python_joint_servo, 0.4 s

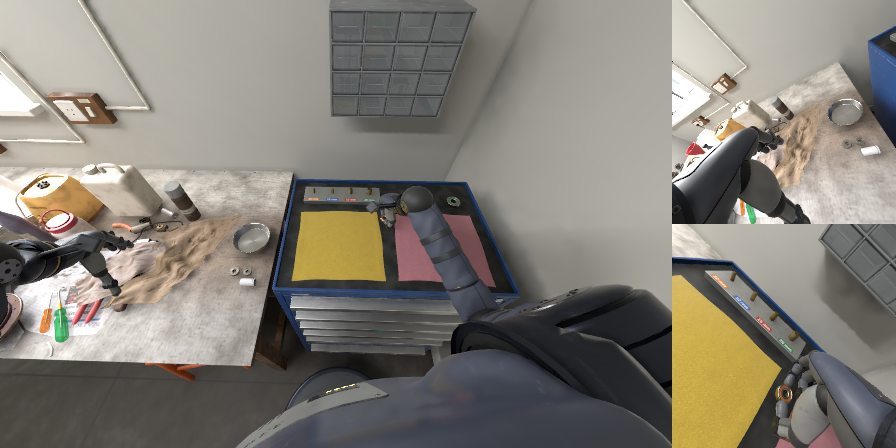R joints 6 24 2 109 15 -78 17, 516 -342 986, 0 0 -100, 98 -20 0, 11, tips 17 28 106, 18 65 108, 6 44 65, -10 41 58, -22 41 53. L joints 18 50 -6 120 43 -87 26, 503 335 1126, 0 0 -100, -100 0 0, 96, tips 15 12 123, 21 -106 124, 4 -106 125, -13 -107 122, -28 -104 102. Torso joints 871. Base. Head -20 52. Camera 120 -26 1576, 58 -21 -79, -34 -94 0
right.servo_j([0.099, 0.425, 0.026, 1.898, 0.264, -1.361, 0.304])
right.gripper.move(0.011)
right.move_thumb(0.017, 0.028, 0.106)
right.move_index(0.018, 0.065, 0.108)
right.move_middle(0.006, 0.044, 0.065)
right.move_ring(-0.010, 0.041, 0.058)
right.move_little(-0.022, 0.041, 0.053)
left.servo_j([0.313, 0.866, -0.109, 2.093, 0.749, -1.526, 0.458])
left.gripper.move(0.096)
left.move_thumb(0.015, 0.012, 0.123)
left.move_index(0.021, -0.106, 0.124)
left.move_middle(0.004, -0.106, 0.125)
left.move_ring(-0.013, -0.107, 0.122)
left.move_little(-0.028, -0.104, 0.102)
torso.move(0.871)
base.move(0.000, 0.000, 0.000)
head.move(-0.349, 0.906)

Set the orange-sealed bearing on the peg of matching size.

right.servo_j([0.343, 0.353, -0.115, 1.759, 0.219, -1.428, 0.300])
right.gripper.move(0.007)
right.move_thumb(0.017, 0.030, 0.105)
right.move_index(0.018, 0.060, 0.106)
right.move_middle(0.006, 0.045, 0.064)
right.move_little(-0.021, 0.041, 0.052)
left.servo_j([0.312, 0.867, -0.108, 2.093, 0.750, -1.526, 0.458])
